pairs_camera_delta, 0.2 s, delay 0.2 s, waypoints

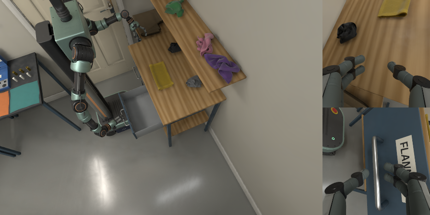R -344 97 1602, 54 -39 75, 50 -56 -66, 29, tips 0 -23 145, 12 23 147, -12 23 146. L -169 -651 1699, 60 64 47, -77 63 12, 44, tips 0 31 145, 12 -30 147, -12 -30 146. Base. Camera 2148, -6 -44 -90

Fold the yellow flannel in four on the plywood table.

R: position x=-5 y=+3 z=-6 rotation rx=+0.0 ry=+0.0 rz=+0.1 thumb thumb_x=+0 thumb_y=-1 thumb_z=+0 index index_x=+0 index_y=+1 index_z=+0 middle middle_x=+0 middle_y=+0 middle_z=+0 | L: position x=+1 y=+0 z=+0 rotation rx=+0.2 ry=+0.0 rz=+0.0 grip=+1 thumb thumb_x=+0 thumb_y=+0 thumb_z=+0 index index_x=+0 index_y=+0 index_z=+0 middle middle_x=+0 middle_y=+0 middle_z=+0 | base forward=+0 left=+0 turn_left=+0.0
